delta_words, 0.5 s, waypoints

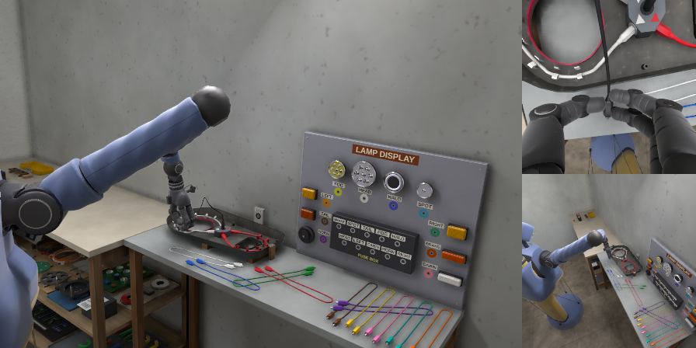R -285 747 1771, 12 99 12, 68 0 -74, 5, tips 0 -16 159, 15 10 160, -15 14 160. Base. Camera 832, 1 28 96, 100 -4 0

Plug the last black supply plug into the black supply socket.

R right 38 up 43 away 15 tipnear 1 cw 34 tipleft 2 close 5t500507497i500492496m500493497 B500500500
